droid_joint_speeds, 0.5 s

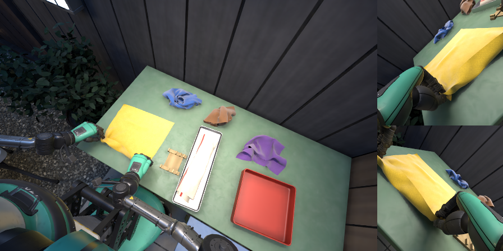R joints 51 54 -104 133 -15 -70 91, 319 -76 796, 19 5 -98, 95 25 20, 0, tips 16 41 125, 24 50 126, 4 48 126, -12 47 122, -27 49 109. L joints 5 67 -54 133 -14 -48 74, 337 163 787, 19 -6 -98, -95 25 -20, 0, tips 15 -40 125, 19 -52 126, 4 -49 125, -13 -49 122, -28 -51 110. Torso joints 288. Base. Camera 238 -305 1560, 41 15 -90, 45 -89 5

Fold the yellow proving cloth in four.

[0.00, 0.00, 0.00, 0.00, 0.00, 0.00, 0.00, 1.00, 0.000, 0.000, 0.000, 0.000, 0.000, 0.000, 0.000, 0.000, 0.000, 0.000, 0.000, 0.000, 0.000, 0.000, 0.000, 0.00, 0.00, 0.00, 0.00, 0.00, 0.00, 0.00, 0.81, -0.002, 0.037, 0.008, 0.002, -0.035, 0.004, -0.001, -0.026, 0.002, 0.000, -0.019, -0.002, 0.003, -0.021, 0.000, 0.000, 0.000, 0.000, 0.000]
